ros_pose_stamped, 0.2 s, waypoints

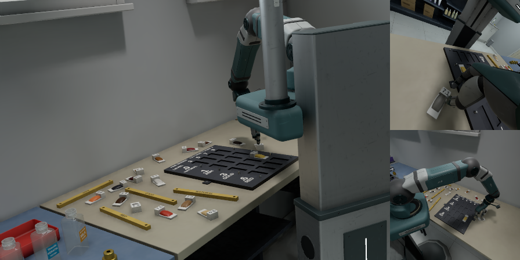R 552 -67 44, 5 -16 -99, -95 29 -10, 13, tips 15 27 124, 16 67 126, 6 44 74. Base. Camera -1019 707 582, 92 -30 -26, -34 -93 -11
pose: {position: {x: 0.5519, y: -0.0670, z: 0.0439}, orientation: {x: 0.591, y: -0.803, z: 0.080, w: 0.026}}
gripper: {position: 0.0129}
thumb: {thumb_x: 0.0152, thumb_y: 0.0273, thumb_z: 0.1243}
index: {index_x: 0.0155, index_y: 0.0668, index_z: 0.1258}
middle: {middle_x: 0.0058, middle_y: 0.0436, middle_z: 0.0744}
base: {forward: 0.0000, left: 0.0000, turn_left: 0.000}

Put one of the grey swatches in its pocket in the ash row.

pose: {position: {x: 0.5540, y: -0.0672, z: 0.0318}, orientation: {x: 0.590, y: -0.803, z: 0.080, w: 0.025}}
gripper: {position: 0.0079}
thumb: {thumb_x: 0.0152, thumb_y: 0.0323, thumb_z: 0.1243}
index: {index_x: 0.0155, index_y: 0.0608, index_z: 0.1258}
middle: {middle_x: 0.0067, middle_y: 0.0428, middle_z: 0.0732}
